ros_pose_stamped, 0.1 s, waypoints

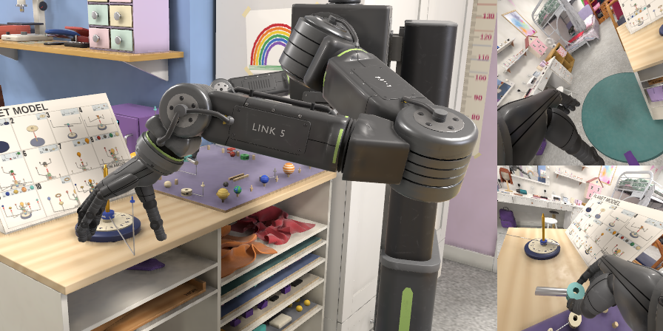R 471 -270 126, -16 41 -90, 93 36 -1, 14, tips 13 20 104, 13 57 105, 6 38 53, -8 34 48, -18 34 43. L 287 470 217, 0 0 -100, -99 -17 0, 81, tips 13 10 103, 18 -89 104, 3 -90 105, -11 -90 102, -24 -88 86. Base. Camera -57 1151 525, 23 -93 -27, -97 -25 2
right_pose: {position: {x: 0.4706, y: -0.2697, z: 0.1263}, orientation: {x: -0.554, y: -0.802, z: -0.124, w: 0.186}}
right_gripper: {position: 0.0145}
right_thumb: {thumb_x: 0.0127, thumb_y: 0.0203, thumb_z: 0.1042}
right_index: {index_x: 0.0126, index_y: 0.0569, index_z: 0.1051}
right_middle: {middle_x: 0.0056, middle_y: 0.0378, middle_z: 0.0527}
right_ring: {ring_x: -0.0084, ring_y: 0.0341, ring_z: 0.0481}
right_little: {little_x: -0.0179, little_y: 0.0338, little_z: 0.0434}
left_pose: {position: {x: 0.2867, y: 0.4701, z: 0.2167}, orientation: {x: -0.766, y: 0.643, z: 0.000, w: 0.002}}
left_gripper: {position: 0.0806}
left_thumb: {thumb_x: 0.0127, thumb_y: 0.0103, thumb_z: 0.1033}
left_index: {index_x: 0.0177, index_y: -0.0891, index_z: 0.1042}
left_middle: {middle_x: 0.0033, middle_y: -0.0896, middle_z: 0.1052}
left_ring: {ring_x: -0.0105, ring_y: -0.0901, ring_z: 0.1021}
left_little: {little_x: -0.0237, little_y: -0.0879, little_z: 0.0857}
base: {forward: 0.0000, left: 0.0000, turn_left: 0.000}

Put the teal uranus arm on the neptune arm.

right_pose: {position: {x: 0.5149, y: -0.1685, z: 0.1747}, orientation: {x: -0.656, y: -0.720, z: -0.151, w: 0.169}}
right_gripper: {position: 0.0000}
right_thumb: {thumb_x: 0.0137, thumb_y: 0.0363, thumb_z: 0.0996}
right_index: {index_x: 0.0149, index_y: 0.0414, index_z: 0.1006}
right_middle: {middle_x: 0.0056, middle_y: 0.0380, middle_z: 0.0523}
right_ring: {ring_x: -0.0088, ring_y: 0.0344, ring_z: 0.0479}
right_little: {little_x: -0.0177, little_y: 0.0340, little_z: 0.0431}
left_pose: {position: {x: 0.2871, y: 0.4709, z: 0.2163}, orientation: {x: -0.765, y: 0.643, z: 0.000, w: 0.002}}
